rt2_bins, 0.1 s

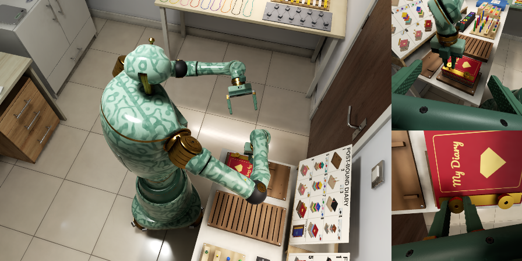R 411 -284 97, -1 0 -100, -76 65 1, 22. L 462 -105 273, -38 -83 -40, -86 48 -19, 110. Base. Camera -187 -711 1521, 27 44 -86, 84 -55 -2

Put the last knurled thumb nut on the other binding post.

0 129 129 127 128 128 128 254 128 128 128 128 128 128 0 128 128 128
